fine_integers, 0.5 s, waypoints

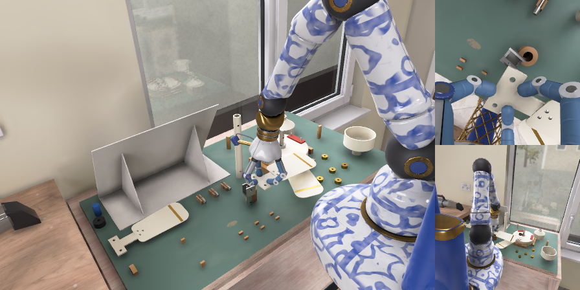R 401 109 131, 4 12 -99, 3 -99 -12, 32, tips 0 -25 131, 20 12 132, -20 12 133. Base. Camera -172 625 733, 72 -47 -52, -58 -81 -8
40082,10914,13128,-30172,-402,-621,3150,0,-2516,13120,2003,1171,13227,-1973,1161,13265,0,0,0

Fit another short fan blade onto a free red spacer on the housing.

45147,5,14662,-29926,-898,-1115,1682,0,-1816,12920,804,470,12528,-872,262,12565,6,-2,0
